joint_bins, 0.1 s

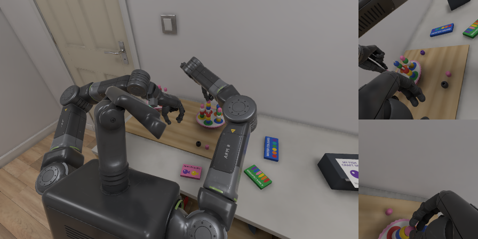R joints 132 9 -101 58 75 -91 82, 721 -96 897, 0 -1 -100, 80 -59 0, 3, tips 15 38 125, 24 56 125, 6 56 125, -10 40 66, -22 39 59. L joints 127 31 -75 111 91 -76 36, 484 1 921, 0 0 -100, -66 75 0, 25, tips 15 -27 125, 24 -66 126, 6 -66 125, -10 -40 66, -21 -39 60. Torso joints 85. Base. Camera -40 -248 1403, 71 30 -64, 34 -94 -7

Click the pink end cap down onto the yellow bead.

127 128 128 129 127 129 129 7 128 128 128 128 128 128 128 128 128 128 128 128 128 128 128 128 128 128 128 128 128 128 66 128 128 128 128 128 128 128 128 128 128 128 128 128 128 128 128 128 128 128
